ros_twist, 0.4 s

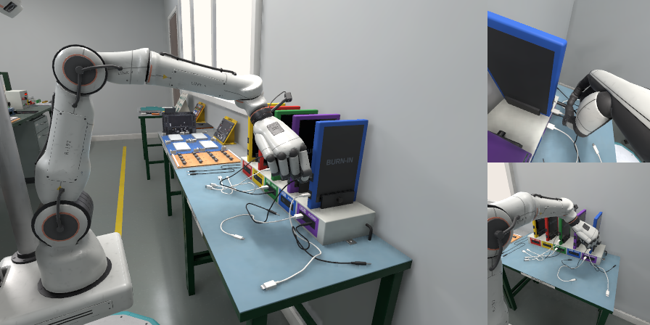R 638 -189 169, 33 -4 -94, -15 -99 -1, 0, tips 24 62 154, 26 82 156, 9 64 89, -15 61 79, -32 59 72. Base. Camera 149 -748 452, 47 83 -30, 88 -48 2

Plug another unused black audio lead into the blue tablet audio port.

twist: {linear: {x: 0.006, y: -0.001, z: 0.001}, angular: {x: 0.00, y: 0.00, z: 0.00}}
gripper: {position: 0.000}
thumb: {thumb_x: 0.006, thumb_y: 0.028, thumb_z: -0.016}
index: {index_x: 0.005, index_y: -0.022, index_z: -0.016}
middle: {middle_x: 0.000, middle_y: 0.000, middle_z: 0.003}
ring: {ring_x: 0.001, ring_y: -0.001, ring_z: 0.003}
little: {little_x: 0.000, little_y: 0.000, little_z: 0.000}
cmd_vel: {linear: {x: 0.000, y: 0.000}, angular: {z: 0.000}}
